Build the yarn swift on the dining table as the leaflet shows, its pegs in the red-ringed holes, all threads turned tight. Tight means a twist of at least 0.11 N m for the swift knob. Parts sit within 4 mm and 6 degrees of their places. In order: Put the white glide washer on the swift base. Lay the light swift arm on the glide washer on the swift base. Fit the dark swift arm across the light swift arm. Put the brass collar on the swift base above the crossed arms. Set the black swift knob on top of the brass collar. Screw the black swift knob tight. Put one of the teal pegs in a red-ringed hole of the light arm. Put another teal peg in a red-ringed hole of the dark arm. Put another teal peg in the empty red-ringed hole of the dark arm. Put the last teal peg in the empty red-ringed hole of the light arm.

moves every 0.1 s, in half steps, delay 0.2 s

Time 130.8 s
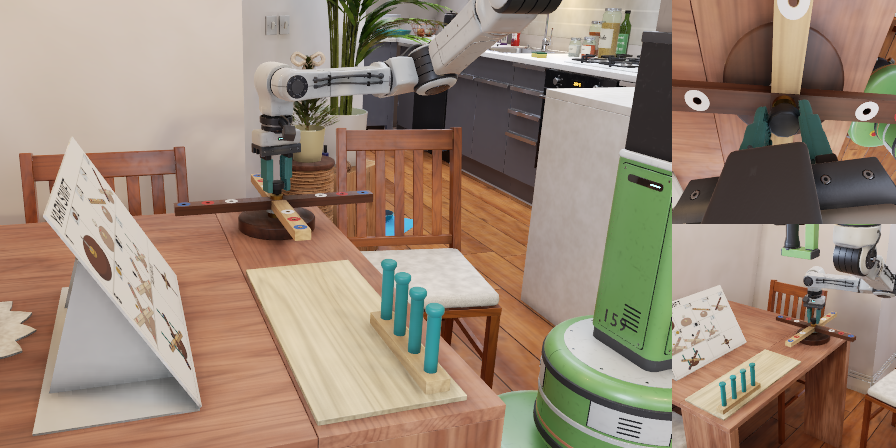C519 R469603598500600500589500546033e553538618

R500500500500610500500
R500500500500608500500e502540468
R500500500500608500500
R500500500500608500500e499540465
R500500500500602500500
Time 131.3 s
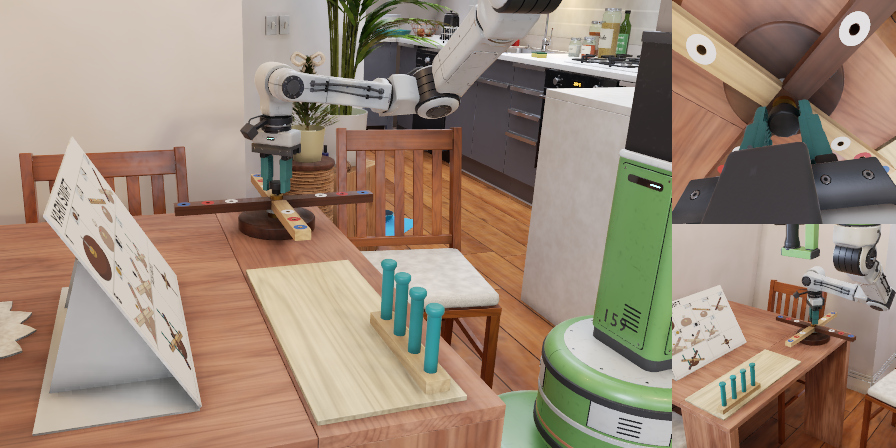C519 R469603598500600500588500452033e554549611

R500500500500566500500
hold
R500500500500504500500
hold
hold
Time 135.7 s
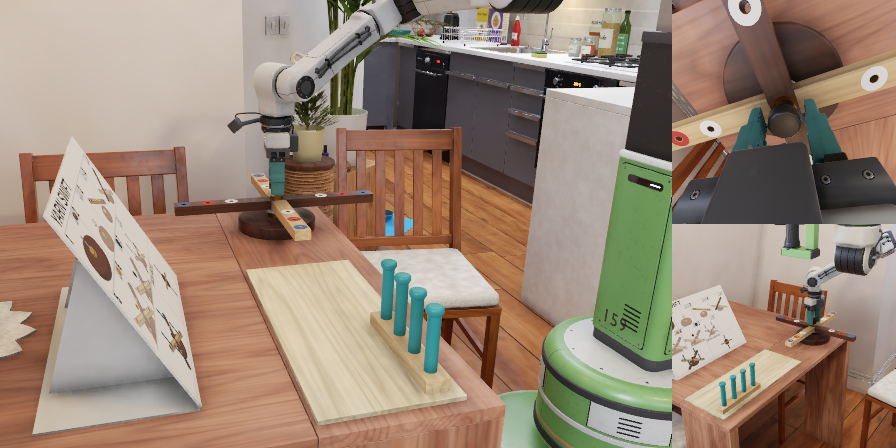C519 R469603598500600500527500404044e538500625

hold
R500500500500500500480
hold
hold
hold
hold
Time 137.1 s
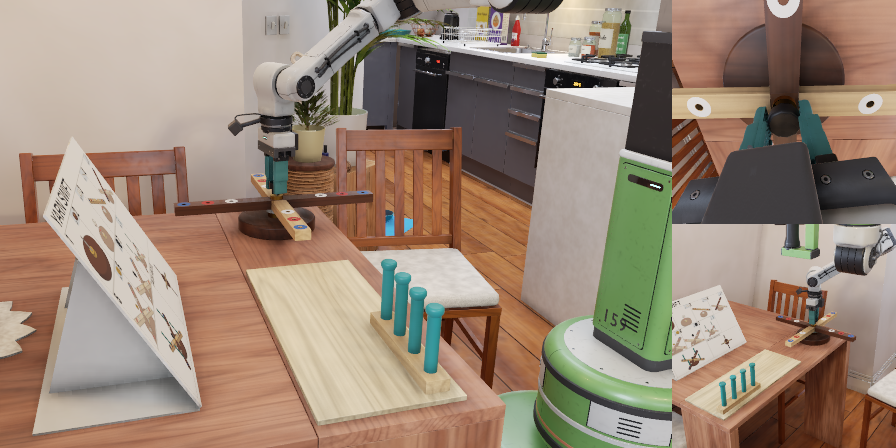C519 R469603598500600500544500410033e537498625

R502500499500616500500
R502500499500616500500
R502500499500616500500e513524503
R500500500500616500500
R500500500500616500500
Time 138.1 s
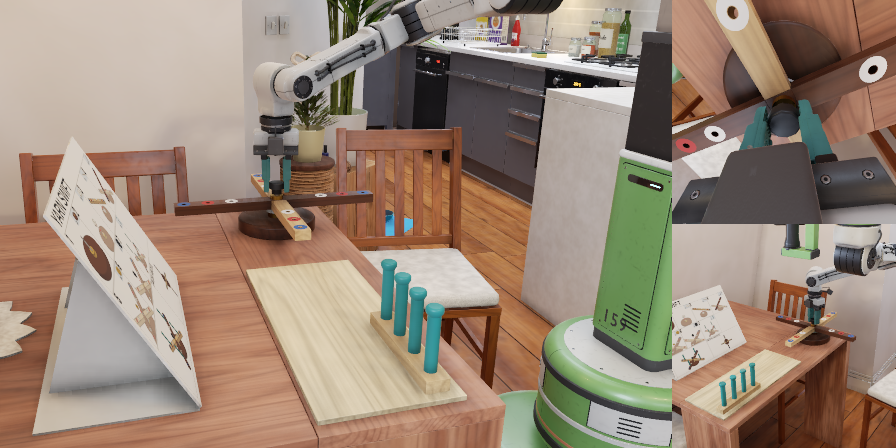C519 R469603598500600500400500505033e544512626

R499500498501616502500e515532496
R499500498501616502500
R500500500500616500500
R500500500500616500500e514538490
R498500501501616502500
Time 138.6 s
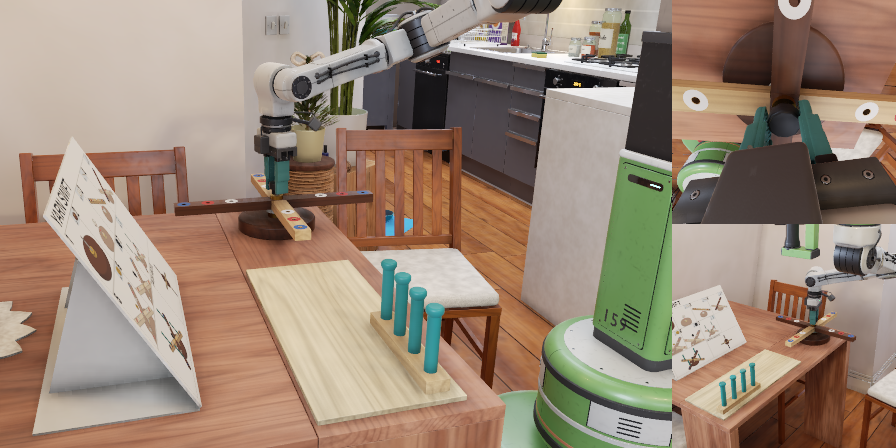C519 R470603598500600500454500589033e548521624

R498500501501616502500e511540487
R498500501500616500500
R498500501500616500500e510542483
R498500501501618502500
R498500501501618502500e509544479
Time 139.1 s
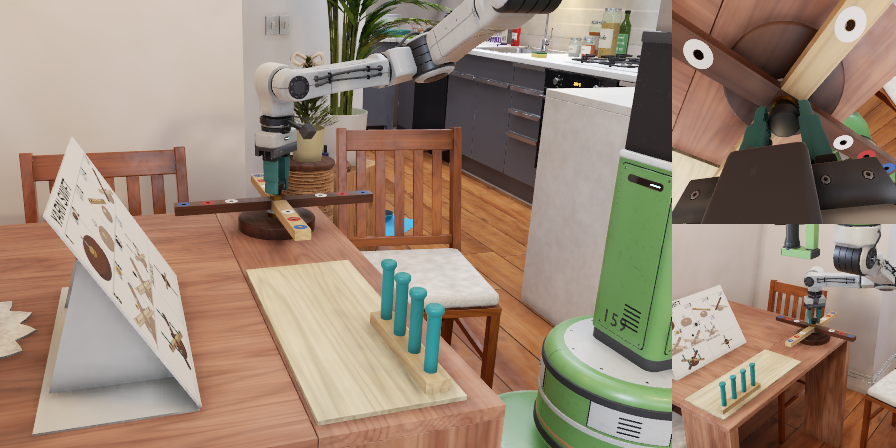C519 R470603598500600500553500585033e551532621

R500500500500616500500
R500500500500616500500
R500500500500616500500e506546469
R500500500500616500500
R500500500500612500500e502542467
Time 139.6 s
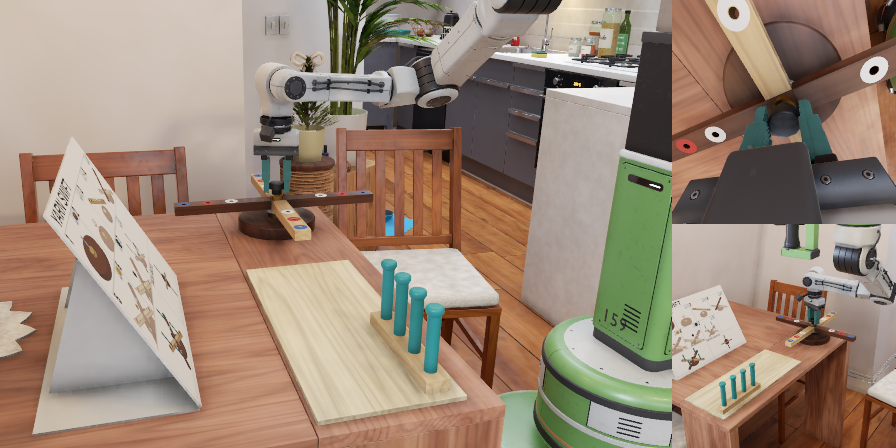C519 R469603598500600500600500496033e554544615

R500500500500594500500
R500500500500572500500
R500500500500560500500e499520480
R500500500500554500500
R501500502500536500500
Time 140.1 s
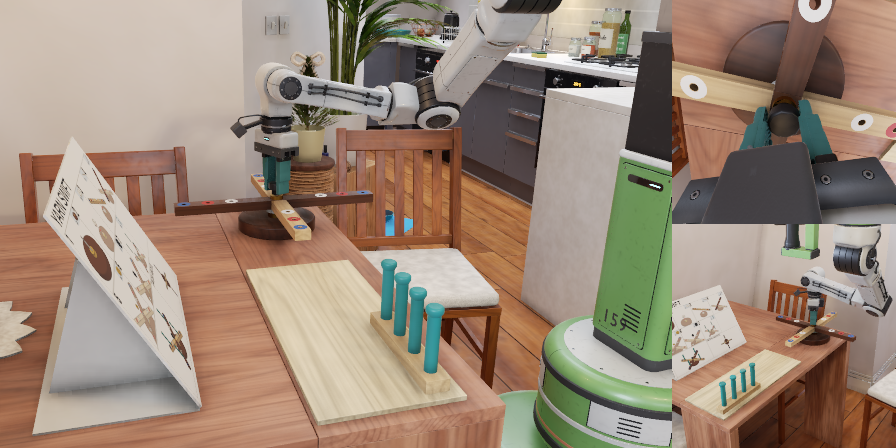C519 R469603598500600500564500423033e554554607

hold
hold
R500500500
hold
R500500500500502500514
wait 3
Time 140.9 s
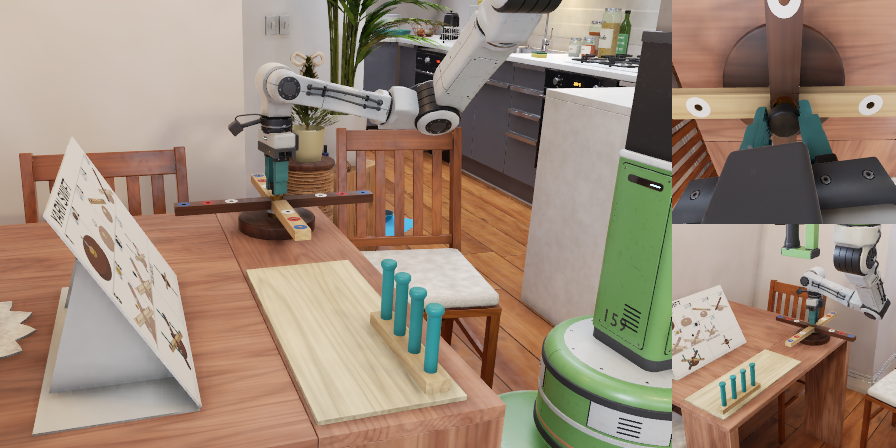C519 R469603598500600500547500412033e554556604

hold
hold
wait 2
R500500500500454500500
R500500500500406500500e501466535
R501498502500386500500
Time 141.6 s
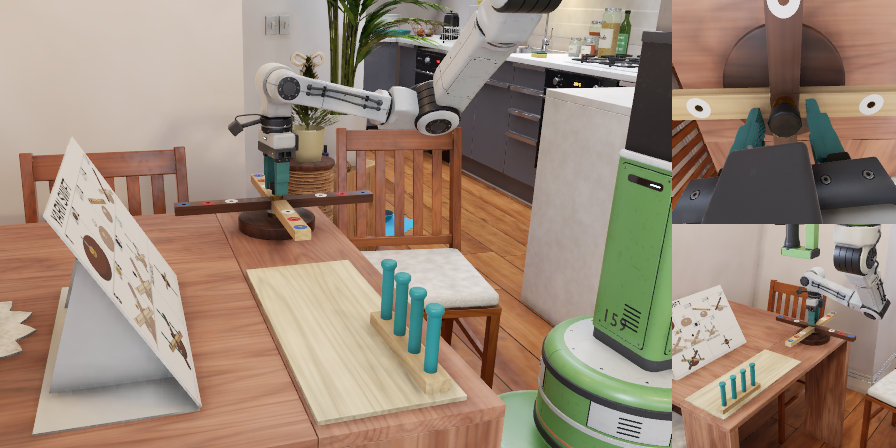C519 R469603598500600500546500411047e554557604

R502494499500392500500e498454540
R501476496500422500500
R500456494500454500500
R502442477500466500500
R503440458500464500494e488470516
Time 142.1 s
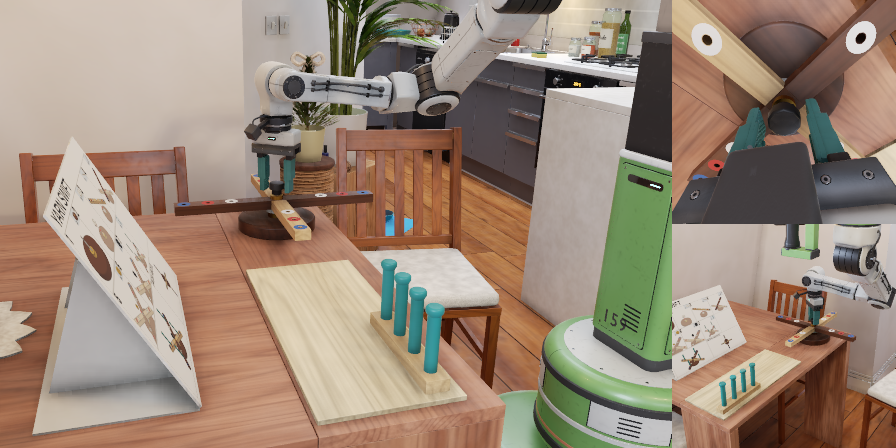C519 R469601597500600500597500475047e554547613

R508456434500462500500e484478508
R510476413500462500500e475474507
R513490398499460498500e468474504
R515496393499460498500e462482496
R519498392498460501500e465498486
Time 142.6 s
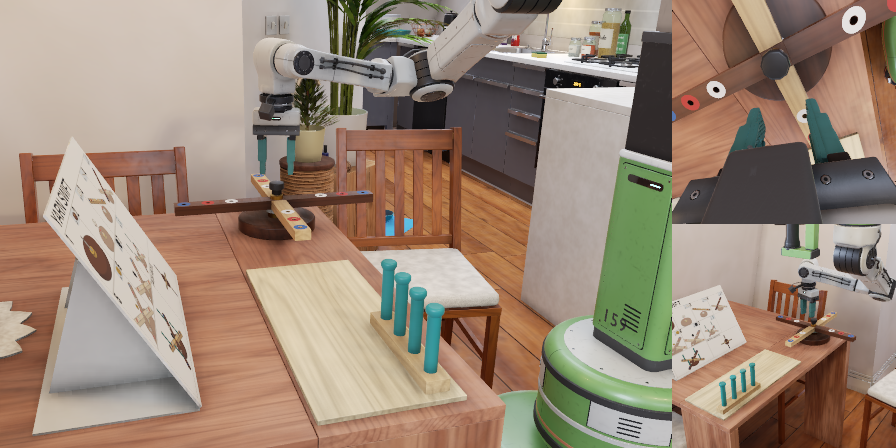C519 R471590584499600501600501508047e550540616

R524498393498462501500e466506480
R531498397500462500500e465506478
R536500400499460498500e461500479
R543498402500460500500e456478489
R548498405500460500500e453476487
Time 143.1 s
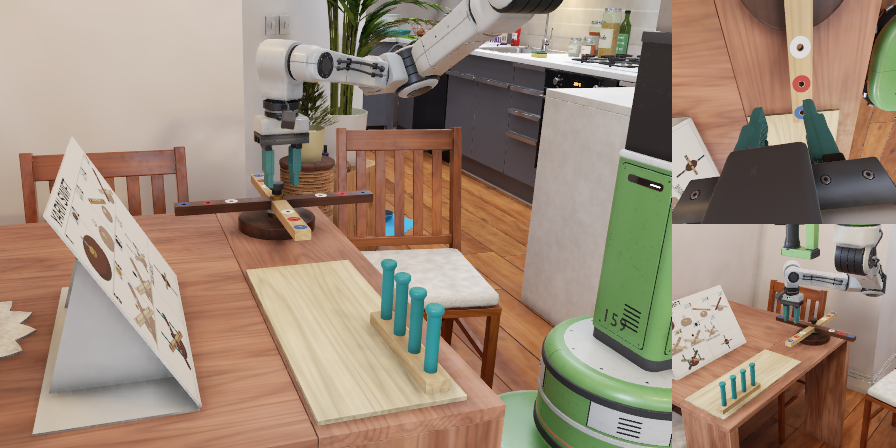C519 R476589556500600501590500543041e541539613

R552498408500460500500e455490477
R556500407498460499500e458504467
R556498407498462499500e456508460
R556498407500462500500e450510451
R557498409500460500500e448512443
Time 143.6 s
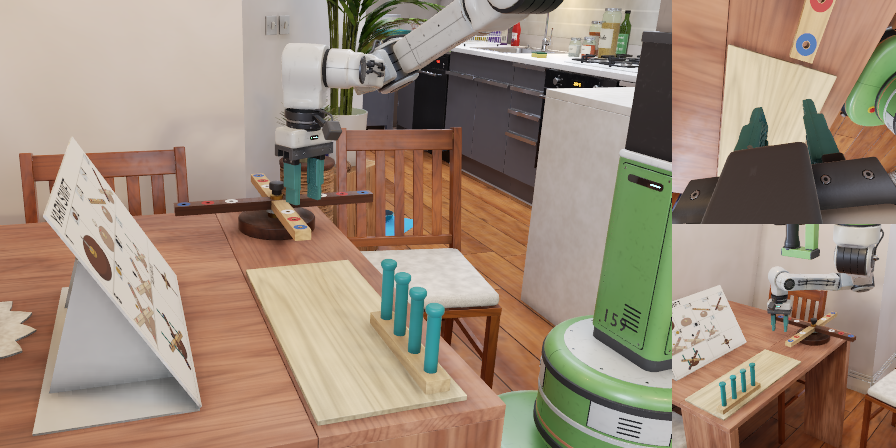C519 R489589531500600500569500572041e529536607

R557498409500460500500e448514437
R557498409499460498500e444506430
R556500407499460498500e428480424
R557498409500462500500e429476417
R557498409498462501500e441490408
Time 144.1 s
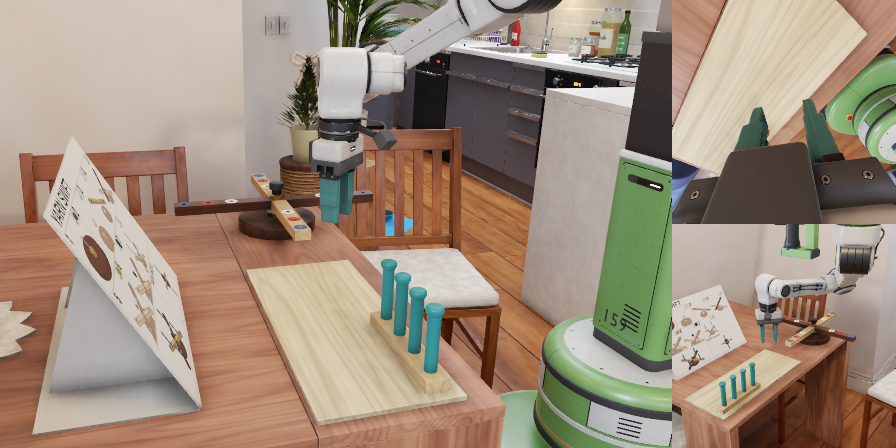C519 R504588507500600500539500592041e515538591

R555498409498462501500
R552498414500464500500
R542498431500470500500
R529500451499478498500
R514500476
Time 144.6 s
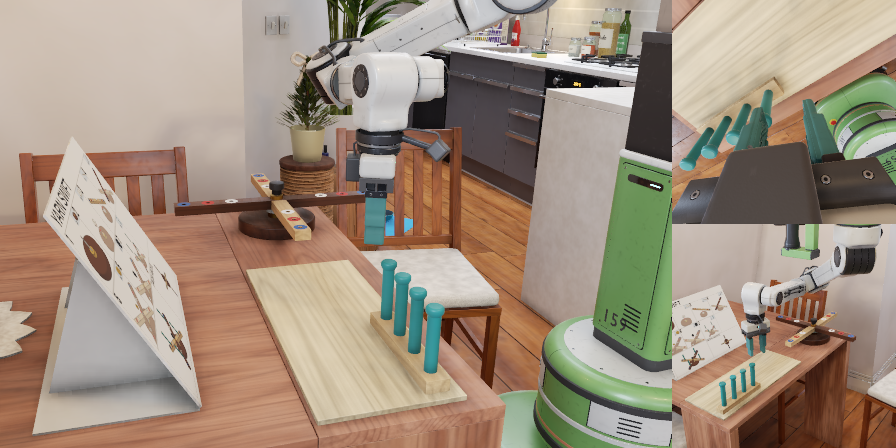C519 R518588483500600500505500600041e500536567

R506498490
R502498499498500501500
hold
hold
R500516500
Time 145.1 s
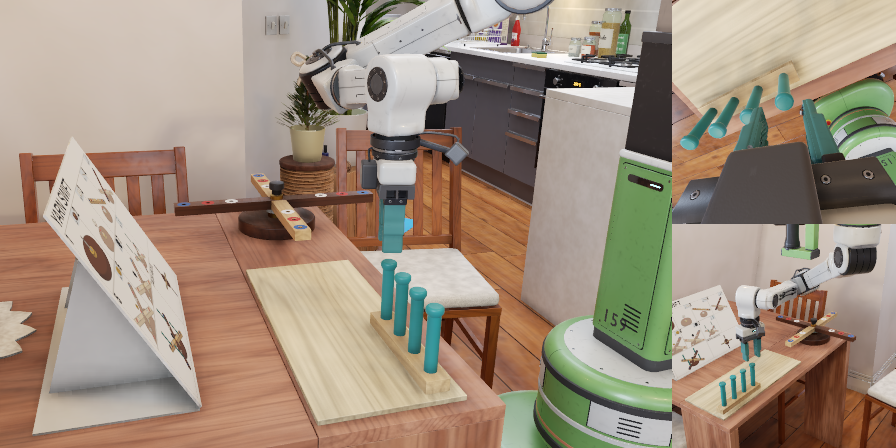C519 R522588477500600500496500600041e499537559

R500534500e507508502
R501542502
R499540502
R499534502
R500526500
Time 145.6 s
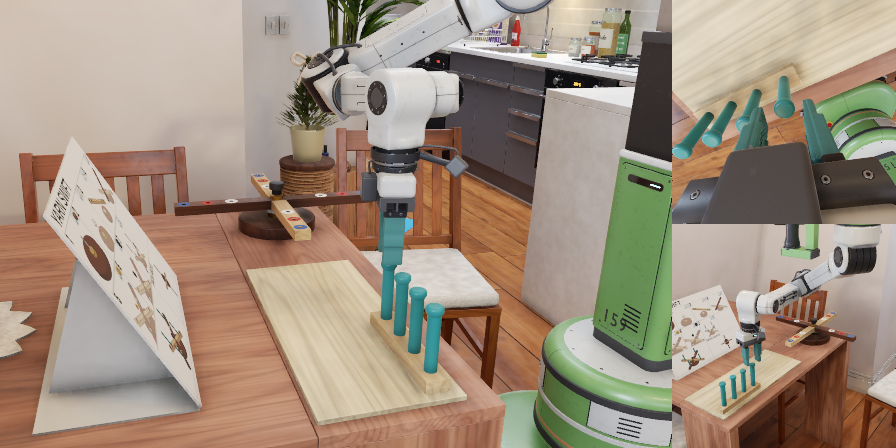C519 R522594477500600500496500600041e500539560

R502514499
hold
R500500500
R500500500500500500474
hold
hold
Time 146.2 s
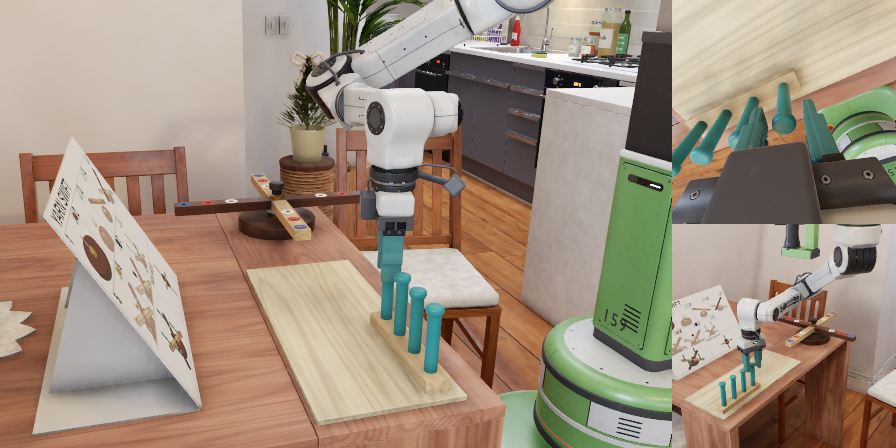C519 R522599477500600500496500600041e502541561

hold
hold
hold
hold
R500498500500500500491
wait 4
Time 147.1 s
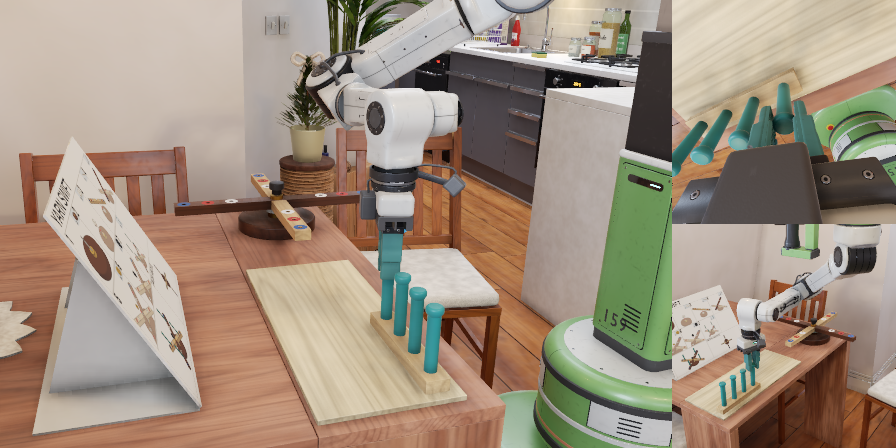C519 R522599477500600500496500600023e502541560

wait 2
R500474500
R499446502
R490422517e480462511
R477418537e482450534
R458438563
R446470584
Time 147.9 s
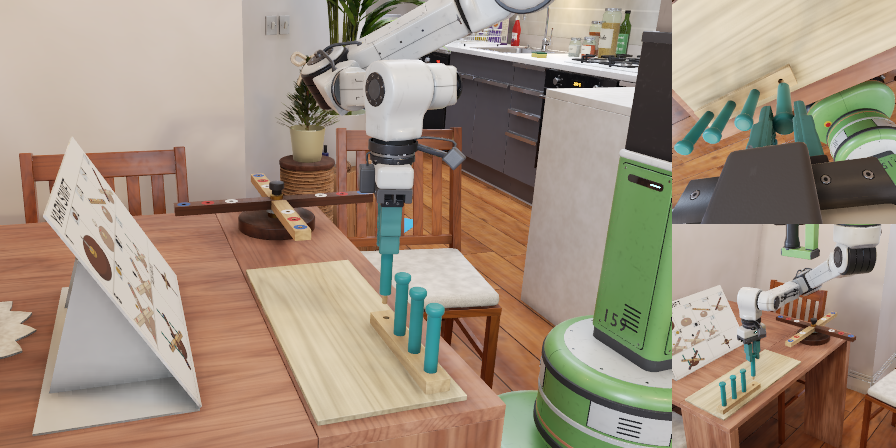C519 R520588479500600499496501600023e499537561

R438490595
R438496597e538466606
R438498597e542462599
R436498597
R436498597
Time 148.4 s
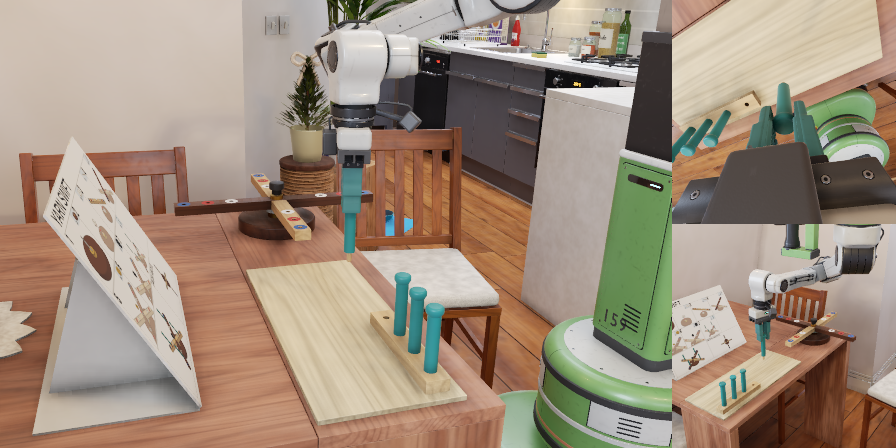C519 R506581502500600499496501600023e504528585

R436498597
R436498597
R436496597e549466560
R438496597e541464547
R438498597e540468541
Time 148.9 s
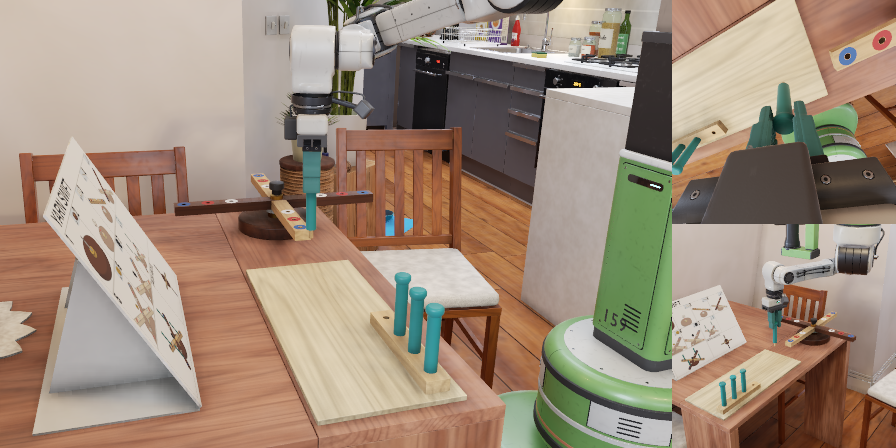C519 R489581527500600499496501600023e518520607

R436498597
R436498597
R436496597
R438498597
R438496597e512476513
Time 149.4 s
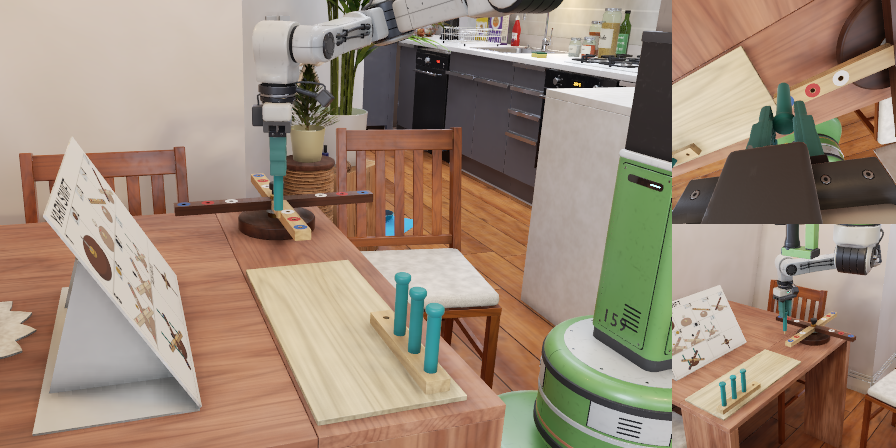C519 R473581553500600499496501600023e528512617

R438496597
R439496599
R446498601
R455498605e505488505
R469498609e506484507
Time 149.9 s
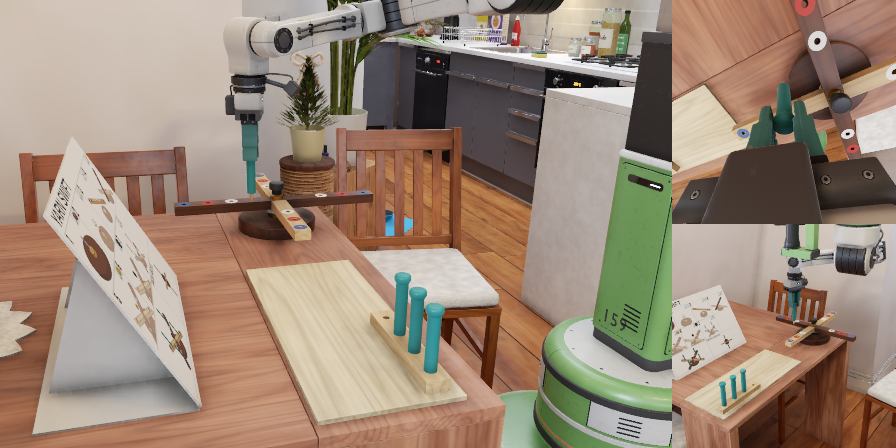C519 R457580578500600499496501600023e531508620

R482496612
R497496615
R511498615
R521498612e534494518
R526498609e529488517
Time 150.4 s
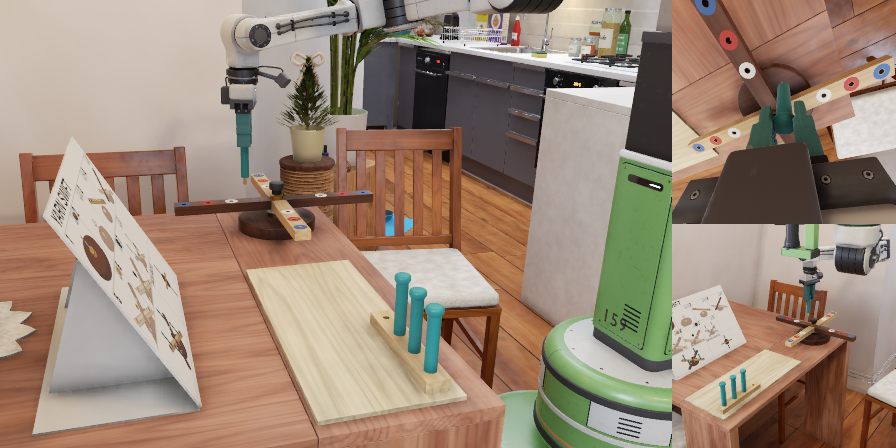C519 R452579608500600499496501600023e534506622

R525500603
R520514575
R512524545
R505520517
R502506506
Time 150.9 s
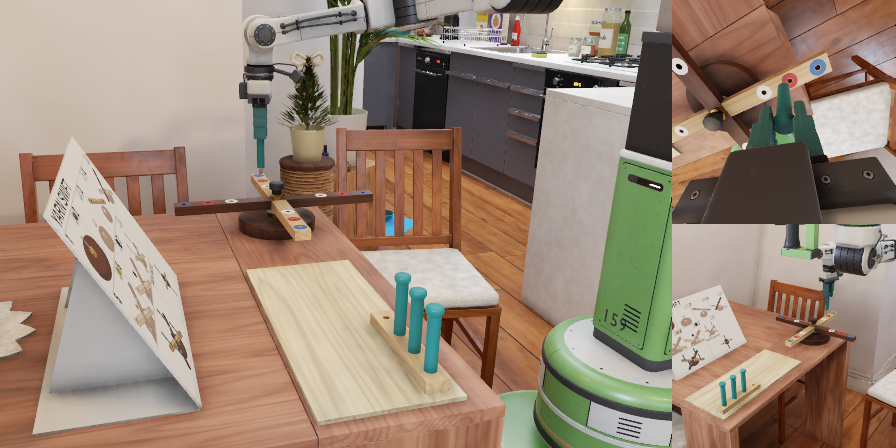C519 R457581632500600499496501600023e542505626

hold
hold
R500508500
R501514502
R499518502498500499500
R497516505493500498500
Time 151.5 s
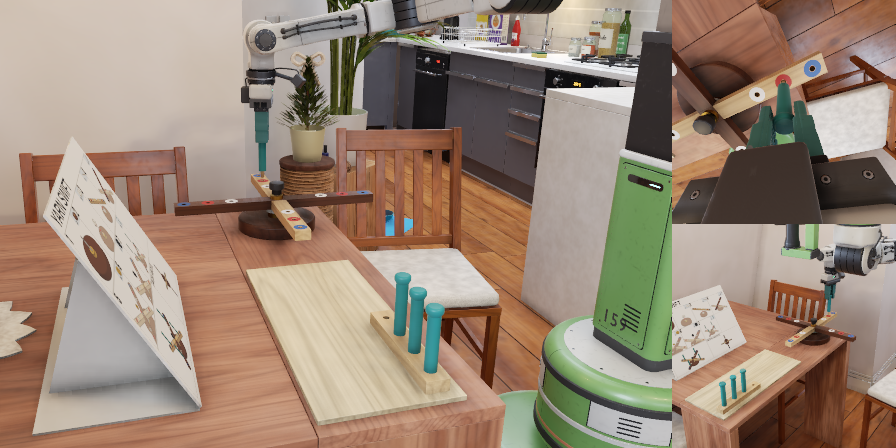C519 R458583634500600500496500600023e542507626

R498516507491500496500
R498516509491500496500
R499518504493500498500
R501520502
R502522499
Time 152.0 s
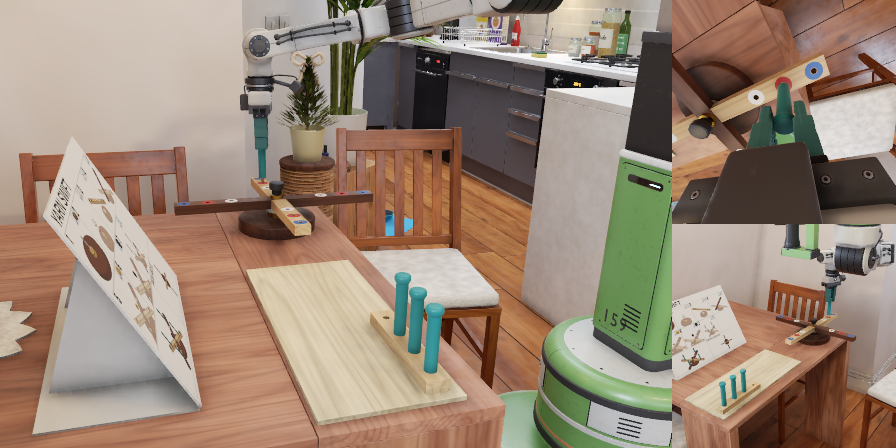C519 R457588635502600494496506600023e539510623

R501520498
R499512498
R500506500
hold
hold
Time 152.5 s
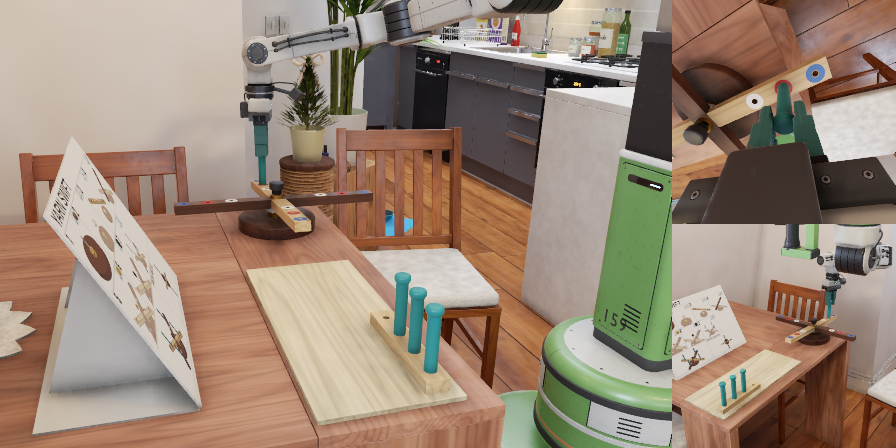C519 R457592635503600492496508600023e538513622

R501496498504500501500
R503488495507500502500e513486509
R502484493511500503500
R502482493509500504520
R503488495507500502500
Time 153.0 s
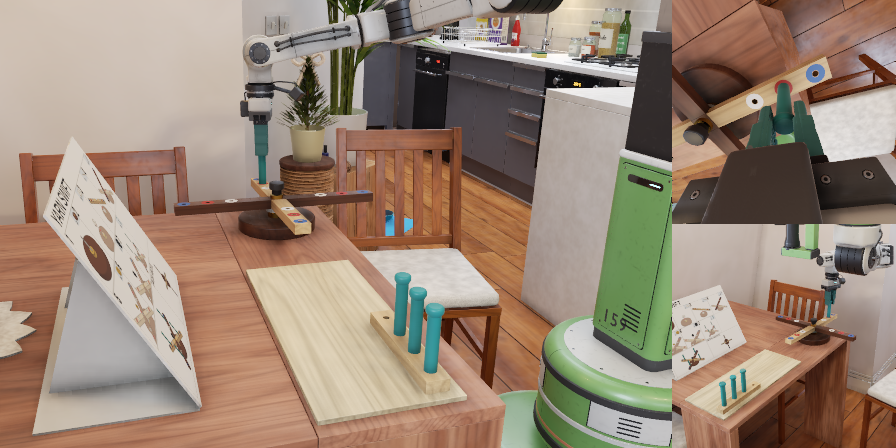C519 R458591634502600496496504600023e539512623

hold
hold
hold
hold
hold
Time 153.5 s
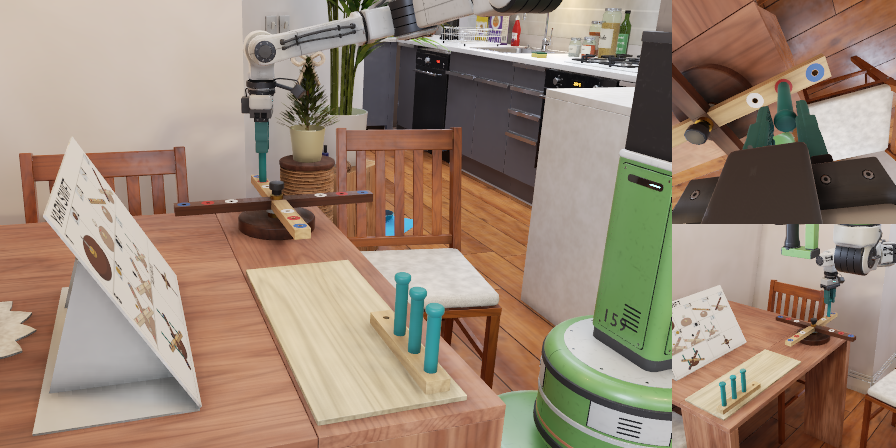C519 R458589634500600500496500600032e541510625

hold
hold
R500500500
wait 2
R500476500
R501450498
R504424484e514458513
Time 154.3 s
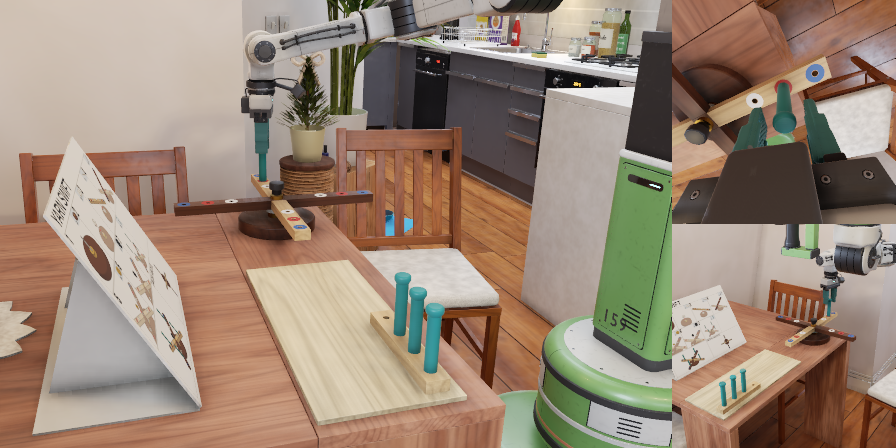C519 R458589633500600500496500600043e541510625

R511420464500500500497e521452515
R518444433e520462513
R526480409
R528502393
R529508391
